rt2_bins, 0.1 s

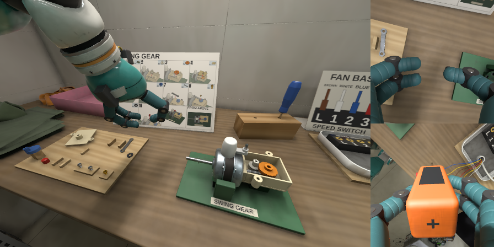R 335 -332 327, -1 0 -100, 67 -74 0, 36, tips 0 -26 145, 12 26 146, -12 26 146. L 438 124 134, 43 -12 -90, 0 -99 14, 26, tips 0 22 129, 12 -21 131, -12 -21 131. Base. Head 5 32. Camera 197 8 287, 84 8 -53, 9 -100 0

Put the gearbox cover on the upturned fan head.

0 128 128 128 128 128 128 213 128 128 128 128 128 128 128 128 128 130 138 126 119 131 153 201 128 128 128 128 128 128 128 128 128 128 128 128 128 128
